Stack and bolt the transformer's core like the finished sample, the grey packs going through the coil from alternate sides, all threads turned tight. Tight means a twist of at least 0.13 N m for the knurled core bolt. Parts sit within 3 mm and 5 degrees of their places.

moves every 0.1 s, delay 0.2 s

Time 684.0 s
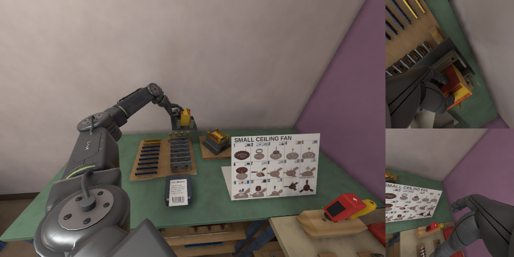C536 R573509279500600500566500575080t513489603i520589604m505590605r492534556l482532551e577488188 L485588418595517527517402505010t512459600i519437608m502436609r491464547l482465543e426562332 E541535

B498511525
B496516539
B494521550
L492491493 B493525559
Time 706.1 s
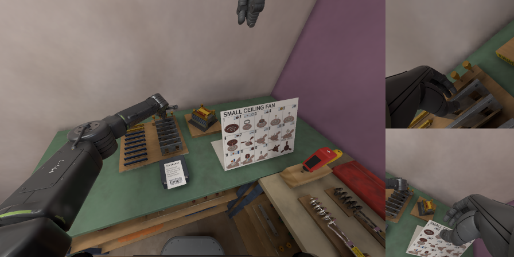C546 R520506318500600500500500600014t512526604i520553605m505552605r492534555l482533550e581485253 L455631399500600501532501405014t513474605i520448606m505447605r491466556l482467550e429573309 E500546

L501512500
hold
L501504500
hold
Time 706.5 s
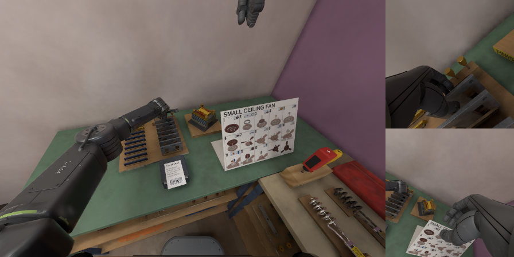C546 R520506318500600500500500600014t512526604i520553605m505552605r492534555l482533550e581485253 L455635399500600501532501405014t513474605i520448606m505447605r491466556l482467550e433575309 E500546

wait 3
L501501501
L501501502
L502502502
hold
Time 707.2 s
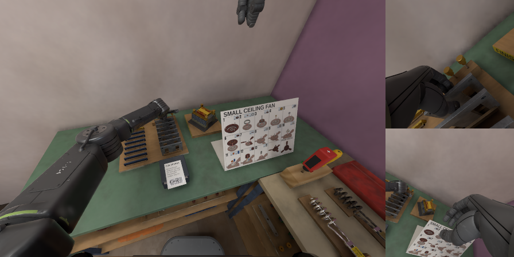C546 R520506318500600500500500600014t512526604i520553605m505552605r492534555l482533550e581485253 L455636399500600501532501405014t513474605i520448606m505447605r491466556l482467550e433576309 E500546

L501501501
hold
hold
hold
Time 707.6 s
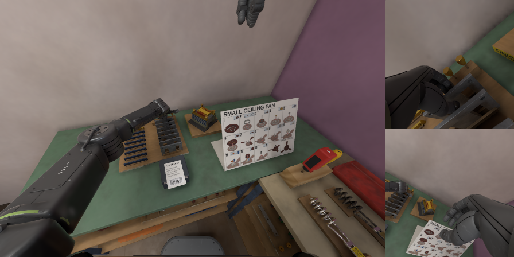C546 R520506318500600500500500600014t512526604i520553605m505552605r492534555l482533550e581485253 L455636399500600501532501405014t513474605i520448606m505447605r491466556l482467550e434576309 E500546

hold
Lt500494500i500506500m500505500
hold
Lt500494500i500507500m500505500
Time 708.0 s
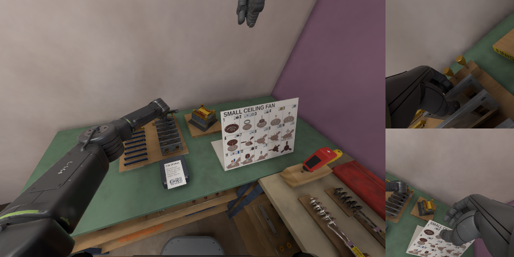C546 R520506318500600500500500600014t512526604i520553605m505552605r492534555l482533550e581485253 L455636400500600501532501405014t513474605i520448606m505447605r491466556l482467550e434576309 E500546

Lt500494499i500507499m500505500
L501498501t500499499i500502499m500505500
L501492501m500503500
L501484501t501491497i499505498m500502498r500500499
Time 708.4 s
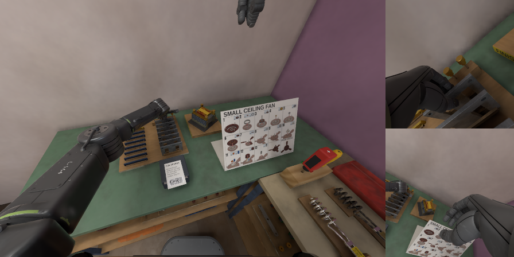C546 R520506318500600500500500600014t512526604i520553605m505552605r492534555l482533550e581485253 L455636400500600501532501405004t513469605i520453606m505452605r491466556l482467550e434576309 E500546

L501474500t502483495i498508498m499504497r500500497l500500498
L501464500t502478492i497511497m499507496l501500498e485481501
L501455500i497511496m499508496e485477502
L501448497499499499500t502482492i497512495r500500498l501500498e483474501
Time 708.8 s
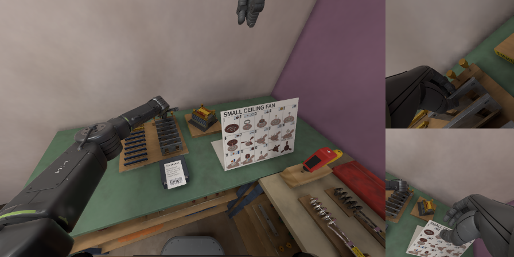C546 R520506318500600500500500600014t512526604i520553605m505552605r492534555l482533550e581485253 L455632399500600501532501405002t513468605i521454606m505454605r491466555l482467550e432574309 E500546

L500445492498497498500m499509495r500500498e481473500
L499448485496495497500r500500498l500500498
L497457480495493495500
L496468478494492494500r500500498l500500498e479481496
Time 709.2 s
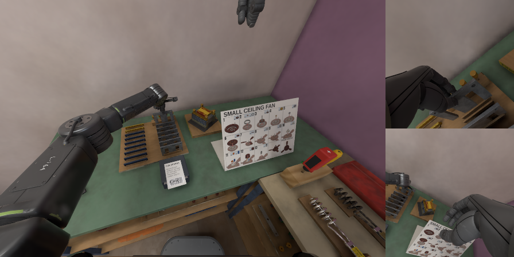C546 R520506318500600500500500600014t512526604i520553605m505552605r492534555l482533550e581485253 L455616399501600501533500406000t512467605i520455606m505454605r492466552l483467547e427566310 E500546

L496478481495493495500e482483496
L497487486496495497500e486487495
L499494493497497498500r500499498l500499498e492494496
Le497496499
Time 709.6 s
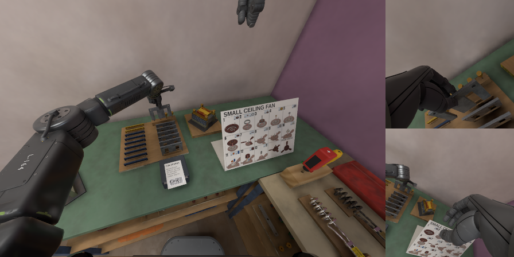C546 R520506318500600500500500600014t512526604i520553605m505552605r492534555l482533550e581485253 L454604393506600496539494408000t512468604i520456606m504454605r492466550l482467545e420559309 E500546

hold
hold
L501499500r500499499l500499499
B500501501
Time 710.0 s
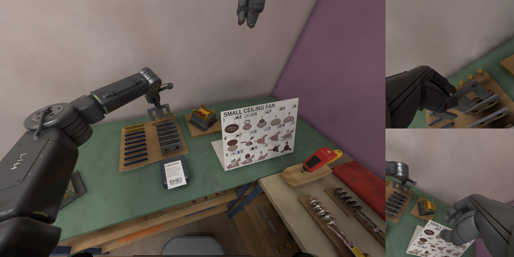C546 R520506318500600500500500600014t512526604i520553605m505552605r492534555l482533550e581485253 L454602390508599494542490410000t512468604i520456606m504454605r492466548l482466543e419557308 E500546

B499506509
B498517525
B495529544
B493538558
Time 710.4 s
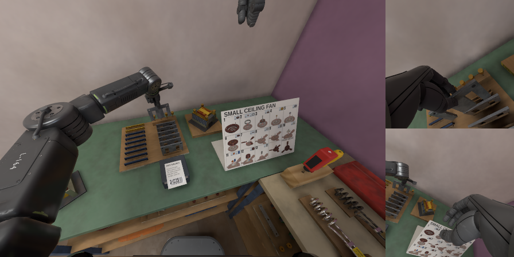C546 R520506318500600500500500600014t512526604i520553605m505552605r492534555l482533550e580485253 L453602390508599493542490410000t512468604i520456606m504454605r492465547l482465542e418557308 E500546

B492542563
B493541561
B495534551
B496523535
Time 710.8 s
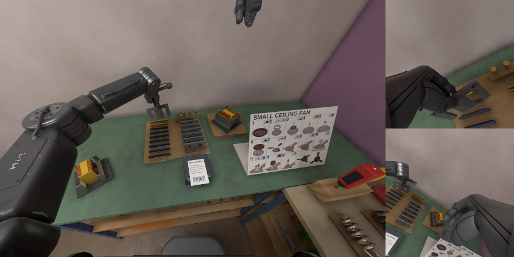C546 R519506318500600500500500600014t512526604i520553605m505552605r492534555l482533550e580484252 L453602390509599493543490410000t512468604i520456606m504454605r492465547l482465542e418557307 E500546

B498511517
B500509514
B503517526
B504530544
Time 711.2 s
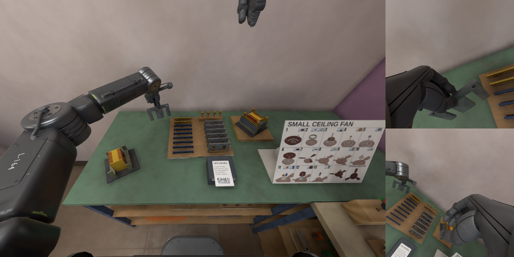C546 R520506317500600500500500600014t512526604i520553605m505552605r492534555l482533550e582484251 L454602389509599493542490410000t512468604i520456606m504454605r492465547l482465542e419557307 E500546

B504539557
B504544563
B504542560
B503534549
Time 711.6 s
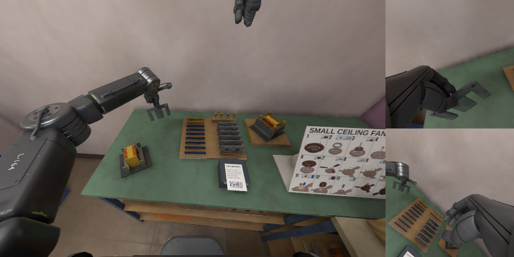C546 R519506318499600500500500600014t512526604i520553605m505552605r492534555l482533550e571484254 L451602389507599493543491410000t512468604i520456606m504454605r492465547l482465542e408557305 E500546

B502522533
hold
hold
L504499500
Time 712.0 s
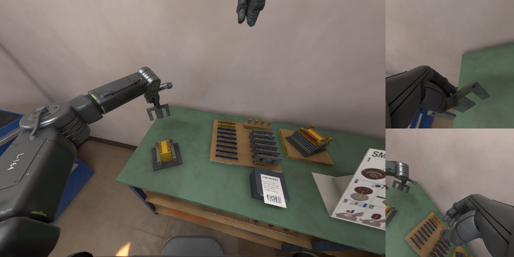C546 R520506317501600500500500600014t512526604i520553605m505552605r492534555l482533550e582484251 L454602389509599493542490410000t512468604i520456606m504454605r492465547l482465542e418556305 E500546

hold
hold
hold
hold
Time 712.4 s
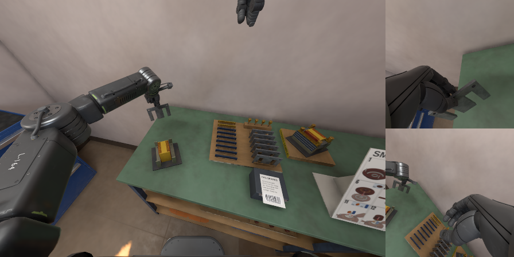C546 R519506318499600500500500600014t512526604i520553605m505552605r492534555l482533550e577484251 L452602389508599493542490410000t512468604i520456606m504454605r492465547l482465542e415557307 E500546

hold
hold
hold
hold
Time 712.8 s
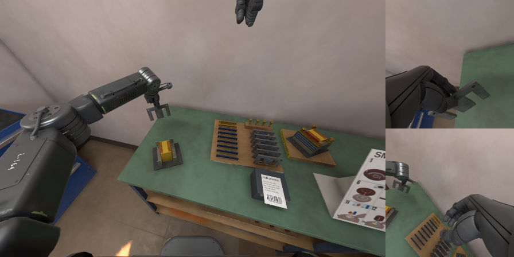C546 R519506318500600500500500600014t512526604i520553605m505552605r492534555l482533550e579484251 L453602389509599493542490410000t512468604i520456606m504454605r492465547l482465542e417557307 E500546

hold
R503505501501498500500
R508512504502496500500
R514522508502493499500
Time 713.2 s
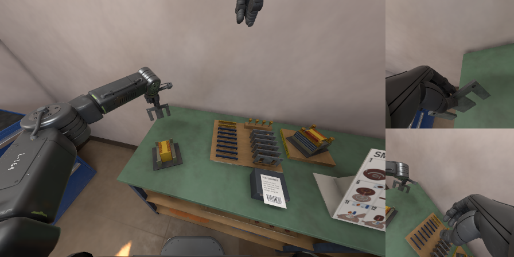C546 R519506318500600500500500600014t512526604i520553605m505552605r492534555l482533550e579484251 L453602389508599493542490410000t512468604i520456606m504454605r492465547l482465542e416557307 E500546

R519530512503491499500
R523539517504488499500e535525517
R525546521505486499500e542535524
R527551524506485498500e543541526
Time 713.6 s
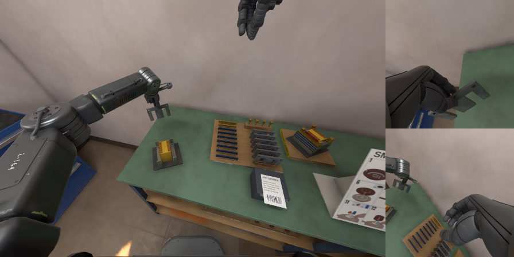C546 R523512321501600502494498600014t512526604i520553605m505552605r492534555l482533550e585487253 L453602389508599493542490410000t512468604i520456606m504454605r492465547l482465542e416557307 E500546

R527553526506485498500e540545526
R526554527506486498500e535545524
R524554529506488498500 Lt504481493i497512495m501509495r499499500
R521554531506490498500
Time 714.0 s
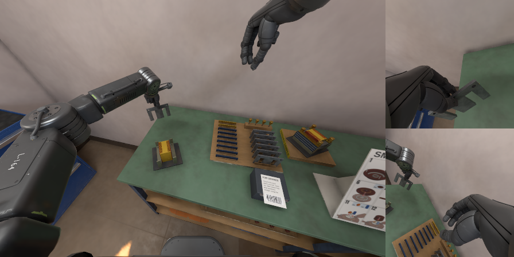C546 R532528329502600508477492597014t512526604i520553605m505552605r492534556l482533550e599500260 L453602389508599493542490410000t512468604i520456606m504454605r492465547l482465542e416557307 E500546

R519554533506492498500
R516554534505494497500 Lm499508496
R514554536505496497500e503522519
R511553538505499498500
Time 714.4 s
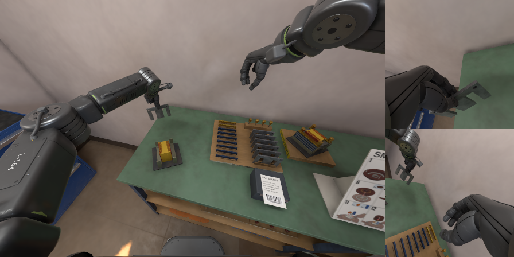C546 R539547340502599515464487592014t512526604i520553605m505552605r492534556l482533550e607513266 L453602389508599493542490410000t512468605i520456606m506454605r491464547l482465542e416557307 E500546

R508553539504502498500e495523528
R506552540503505499500
R504552541502508500500
R503552541501512500500
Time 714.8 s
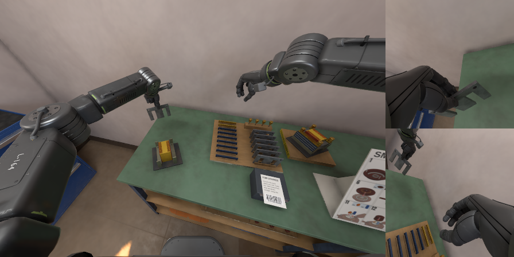C546 R544565353505598520461483591014t512526604i520553605m505552605r492534556l482533550e608520273 L453602389508599493542490410000t512468605i520456606m506454605r491464547l482465542e416557307 E500546

R502553541500514501500
R502554539498517502500e471521538
R503555538497519503500e468524538
R505555537496520504500e467528536
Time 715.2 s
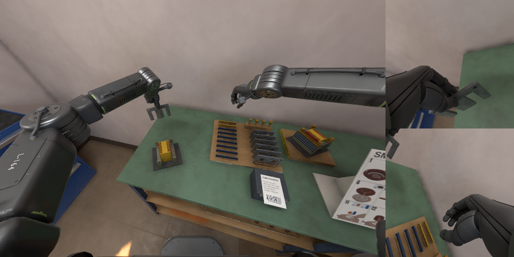C546 R545584367507598520472483594014t512526604i520553605m505552605r492534556l482533550e602528285 L453602389508599493542490410000t512468605i520456606m506454605r491464547l482465542e416557306 E500546

R507556535494521504500e465531534
R509555531493520505500e467532529
R511553527493519505500
R511546522494517505500
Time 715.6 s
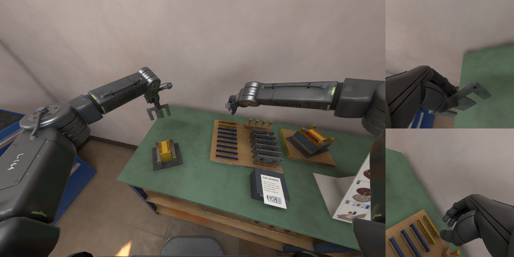C546 R547603380507599512493488599014t512526604i520553605m505552605r492534556l482533550e593536296 L453602389508599493542490410000t512468605i520456606m506454605r491464547l482465542e416557306 E500546

R510539517495514505500 Lt505480492i497511495
R508528512496510504500
R505519508497507503500
R503510504
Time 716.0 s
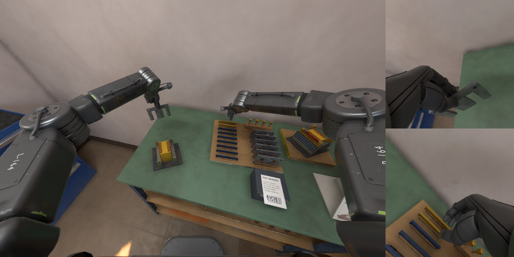C546 R551620388503600503513497599014t512526604i520553605m505552605r492534556l482533550e584547303 L453602389508599493542490410000t512468605i521456606m506454605r491464547l482465542e416557306 E500546

hold
R500500499501501500500
hold
hold
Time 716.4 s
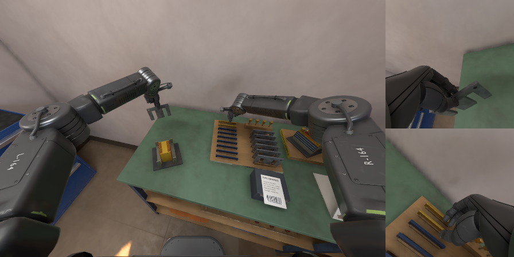C546 R552625390500600500519500598014t512526604i520553605m505552605r492534556l482533550e581552305 L453602389508599493542490410000t513468605i522457605m506454605r491464547l482465542e416557306 E500546

hold
R500505499
R501513499
R501524499501500500500
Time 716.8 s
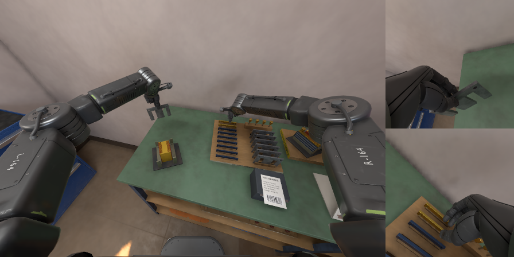C546 R552626390500600500520500598014t512526604i520553605m505552605r492534556l482533550e581552305 L453602389508599493542490410000t513468605i522457605m506454605r491464547l482465542e416557306 E500546

R501532499e488519504
R501534499e487522504
R500532498501501499500e488523502
R501526498e491524501
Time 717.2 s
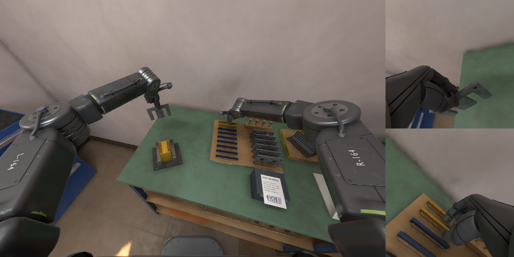C546 R553632391500600501520499598014t512526604i520553605m505552605r492534556l482533550e580556306 L453602389508599493542490410000t513468605i522457605m506454605r491464547l482465542e416557306 E500546

R500520498e493523500
R500515498501500500500e494518500 Lt506480492i495511495
R500512498
hold
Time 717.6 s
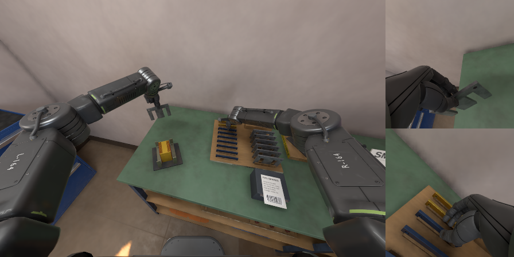C546 R553642391501600501521499598014t512526604i520553605m505552605r492534556l482533550e577563306 L453602389508599493542490410000t513468605i522457605m506454605r491464547l482465542e416557306 E500546

R500503498
hold
hold
hold
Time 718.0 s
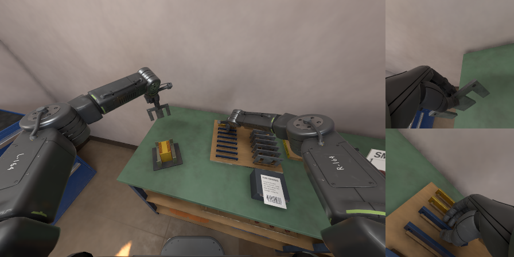C546 R553646391501600502521498598014t512526604i520553605m505552605r492534556l482533550e576566306 L453602389508599493542490410000t514468605i520456606m506455605r491464547l482465542e416557306 E500546

hold
Lt504480492i497511496
R500498498
hold
hold
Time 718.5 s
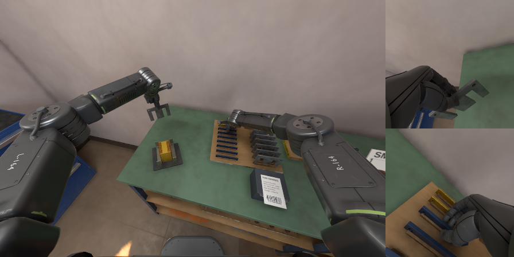C546 R553646391501600502521498598014t512526604i520553605m505552605r492534556l482533550e576566306 L453602389508599493542490410000t514468605i520455606m506455605r491464547l482465542e416557306 E500546

Rt500505500i500495500m500495500 L498503496499498498500
L496509494498496496500e499503500
Rt500505500i500495500m500495500 L492517491497494493500e494504498
Rt500505500i500495500m500495500 L488523488496492490500e488507494
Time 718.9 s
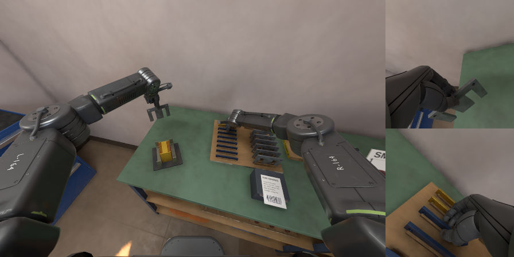C546 R553646391501600502521498598009t512528605i520551605m505550605r492534556l482533550e576566306 L452603388509599493543489410000t514468605i519455606m506455605r491464547l482465542e416557306 E500546

Rt500505500i500495500m500495500 L483527484495489488500e483511491
Rt500501500i500495500m500499500 L477531480494487486500t502480492i498512495
Rt501507497i499497498m499498498r500500499 L473530477493485484500
Rt502513495i498495497m499495497r500500497l500500498 L469529474492485484500
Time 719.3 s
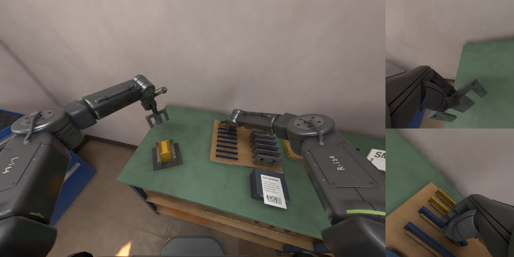C546 R553645391501600502521498598002t512531605i521546606m506546606r492534556l482533550e576566306 L449611385522597489550480416000t514468605i519455606m506455605r491464547l482465542e411559304 E500546

Rt502517493i497494496m499493496l501500498 L467525472492484484500
R500498497t502515494i498493497 L466522471492484484500
R500493497t502515494m500493496r500500498l501501498 L467518470492484484500
R501486498i499492497r500500498 L468515469491485484500
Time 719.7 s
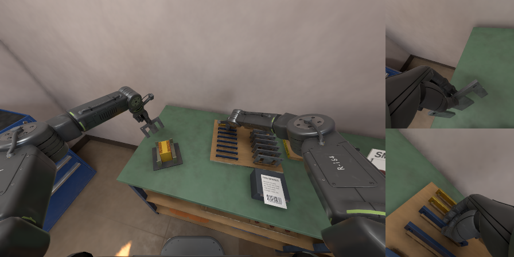C546 R553645391501600502521498598001t512533604i520546605m505546605r492534553l482533548e576566306 L439621376541590487559462429000t513468605i521456606m506454605r491464547l482465542e402564297 E500546

R500477498m500492496r500500498l500500498 L470513469491485484500
R498471497500501501500 L473512470490485484500
R491470493498504503500r500500498l500500498 L477511470490485484500
R482472489495508505500e497483503 L480510471490485484500
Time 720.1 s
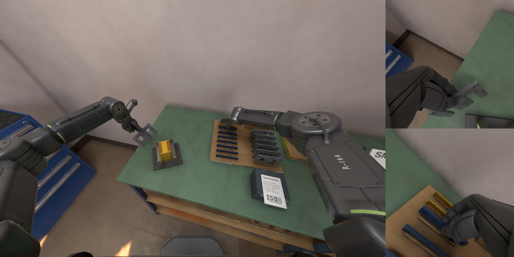C546 R553641391501600502521498598001t513533604i521546605m506546605r492534551l482533546e578563306 L429626367560579488562444444000t513468605i521456606m506454605r491464547l482465542e391568288 E500546

R472479484493513507500e490485505 L484509472490485484500
R465486481491516509500r500501498l500501498 L486509473490485484500
R463492479490518510500 L490509474490485483500
R463495479490518510500 L494509474490486483500
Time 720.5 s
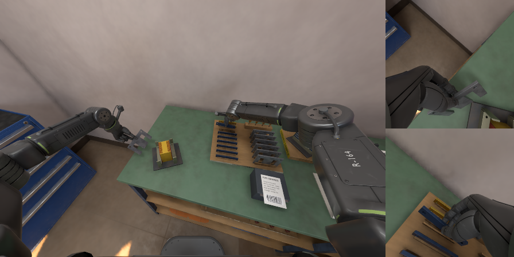C546 R546633387495600497530504595001t513533604i521546605m506546605r492534549l482534545e579558306 L423630358575565491558428463000t513468605i521456606m506454605r491464547l482465542e385570280 E500546

R464498479490518510500 L498509476490486483500
R465500479490518510500r499501499l500501500 L502510476489487484500
R465502478490518510500 L505510477489487484500
R465502478490518510500e481504505 L508510478489487484500
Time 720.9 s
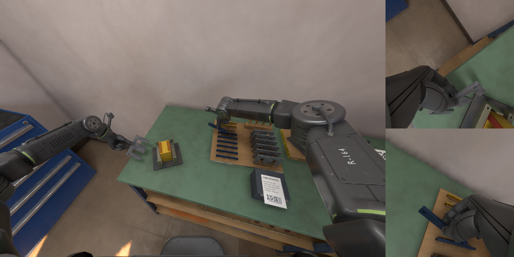C546 R533631380481598488548519585001t513533604i521546605m506546605r492535548l482534543e574556308 L421633350588548499547414481000t513468605i521456606m506454605r491464547l482465542e381572273 E500546

R465503478490518510500e480504505 L510510480489487484500
R465504478491519510500 L512510482490487485500
R466506478491519510500 L513509485491489486500t505480491
R466508477490518510500 L512507487493491488500
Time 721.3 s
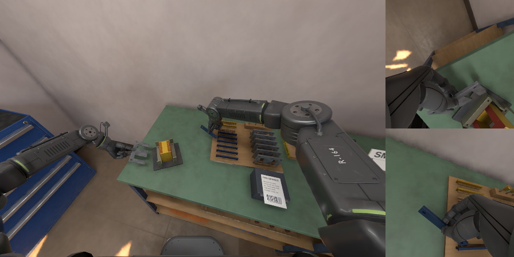C546 R520632373467593483562535570001t513533604i521546605m506546605r491536547l482535543e569558309 L424637343595532508532405500000t513468605i521456606m506454605r491464547l482465542e379574268 E500546

R465508477490518510500 L510505490494494491500
R464508476490518510500 L507503492496496494500
R464508475491518510500 L504502495
R464508475491518510500e485510501
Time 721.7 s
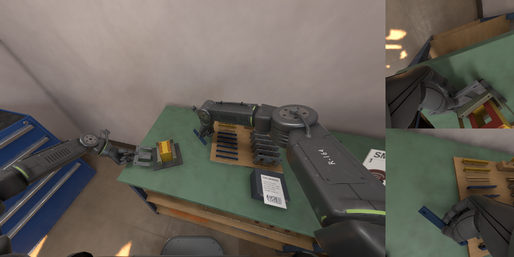C546 R508635366453586481571550551001t513533604i521546605m506546605r491536547l482535543e564561310 L427639340597520515518402511000t513468605i521456606m506454605r491464547l482465542e378577265 E500546

R465508475491517510500
R466507476491516510500
R470506478492514509500
R474505481493512507500
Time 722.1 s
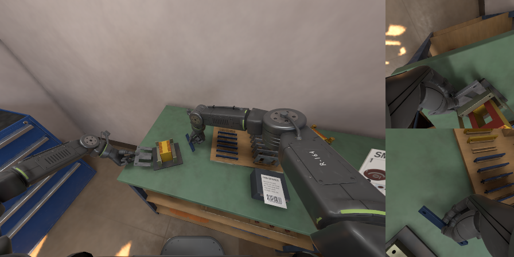C546 R495638358440578484573562530001t513533604i521546605m506546605r491536547l482535543e559564311 L428639339597518516517402512000t513468605i521456606m506454605r491464547l482465542e378577265 E500546

R481503486495509505500
R487502489497506504500
R493501493498504502500
hold
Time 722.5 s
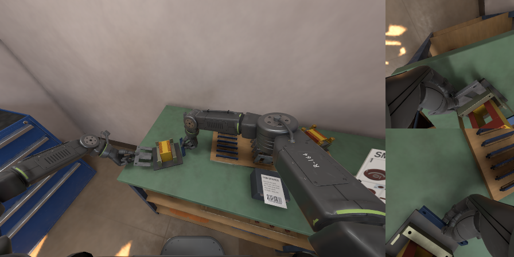C546 R486639353432572487571569516001t513533604i521546605m506546605r491536547l482535543e556568310 L428639339597518516517402512000t513468605i521456606m506454605r491464547l482465542e378577265 E500546

hold
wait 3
L501497498
R502498499 L502497497
hold
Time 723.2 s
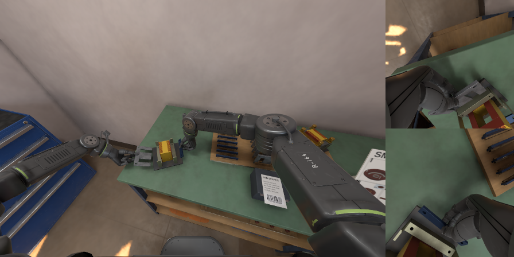C546 R484640352431571488570570512001t513533604i521546605m506546605r491536547l482535543e555568310 L428639339597518516517402512000t513468605i521456606m506454605r491464547l482465542e378577265 E500546

hold
R501499499
hold
hold
L501498499500500499500
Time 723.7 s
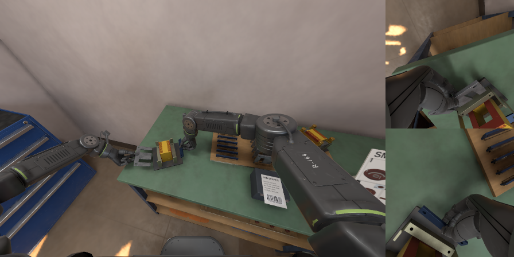C546 R484639352431571488570570512001t513533604i521546605m506546605r491536547l482535543e556568310 L428639339597519516517402512000t513468605i521456606m506454605r491464547l482465542e378577265 E500546

R500500498500500501500 L503498499500499498500
R498500498 L505499499501499496500
R496501497499500501500 L507500500501499495500
R494501497 L508500500501499494500
R494501497499499501500 L508500500501498493500
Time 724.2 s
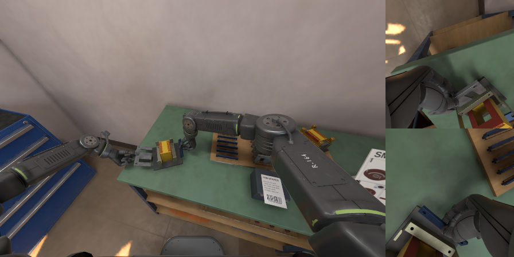C546 R484640352430571488570571512001t513533604i521546605m506546605r491536547l482535543e555569310 L429639339597517517515402512000t513468605i521456606m506454605r491464547l482465542e378577265 E500546

R494501497 L508500500501498493500
R495501497499500501500 L508500499501499494500
R495501497499500500500 L508500499501499495500
R495500497 L508499500
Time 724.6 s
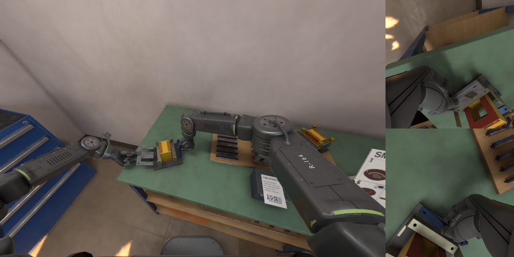C546 R482640351430570486569572511001t513533604i521546605m506546605r491536547l482535543e553570310 L431639339598509519507401511000t513468605i521456606m506454605r491464547l482465542e379579264 E500546

R495500497 L507499501501499498500
R496500497 L506499501
R496500497 L505499501
R497499497 L505499501
